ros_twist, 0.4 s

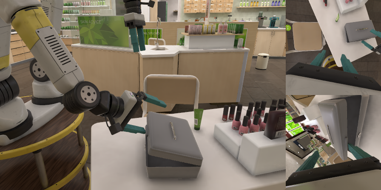R 648 -106 154, 60 63 -49, -55 -11 -83, 110. L 546 173 340, 17 -11 -98, -19 -98 8, 58. Camera 752 -719 484, -20 91 -37, 98 21 -1

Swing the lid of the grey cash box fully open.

right_twist: {linear: {x: 0.085, y: 0.018, z: 0.145}, angular: {x: -0.03, y: 0.11, z: 0.00}}
right_gripper: {position: 0.110}
left_twist: {linear: {x: 0.149, y: -0.003, z: -0.145}, angular: {x: -0.21, y: -0.45, z: -0.43}}
left_gripper: {position: 0.058}
